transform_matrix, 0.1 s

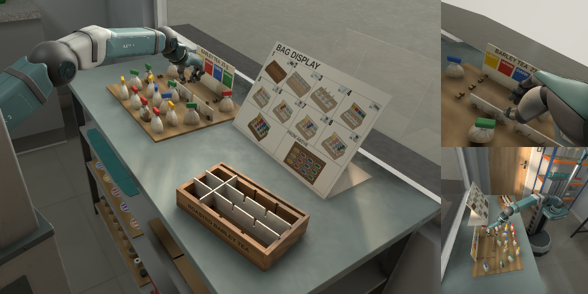R 191 -805 96, 30 -15 -94, -25 -97 7, 18, tips 15 30 124, 21 63 125, 4 64 125. Base. Camera -666 24 642, 53 -63 -57, -74 -67 5
matrix: 0.921 -0.249 0.298 0.191 -0.214 -0.966 -0.145 -0.805 0.324 0.070 -0.943 0.096; gripper: 0.018; thumb: 0.015 0.030 0.124; index: 0.021 0.063 0.125; middle: 0.004 0.064 0.125
base: 0.000 0.000 0.000

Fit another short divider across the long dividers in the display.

matrix: 0.921 -0.251 0.297 0.191 -0.215 -0.965 -0.147 -0.805 0.324 0.072 -0.943 0.090; middle: 0.004 0.063 0.125
